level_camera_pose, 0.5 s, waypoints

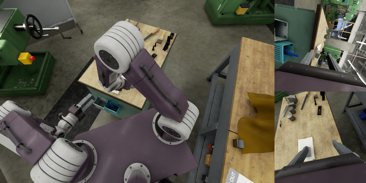R -61 681 406, 21 84 50, 92 0 -39, 99. L -295 764 333, 48 19 86, 9 -98 17, 55. Camera 1618, 0 89 45, 100 0 0
R485670351521584550592500461099 L426691333548519586509402517055

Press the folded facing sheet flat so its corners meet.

done
